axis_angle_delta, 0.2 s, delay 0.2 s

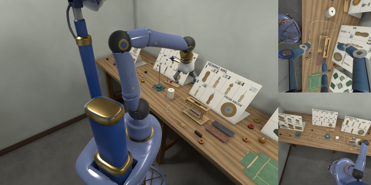R 391 -121 1133, 34 2 -94, 69 -68 24, 81, tips 0 -51 147, 41 24 147, -41 24 147. Base. Camera -457 -343 1659, 67 44 -60, 53 -85 -3

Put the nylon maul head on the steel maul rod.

position: 8.4 6.0 -2.2; rotation: -0.42 -0.03 0.91 21.1; gripper: 7.6; thumb: 0.0 0.4 0.0; index: -0.1 -0.1 0.0; middle: 0.1 -0.1 0.0
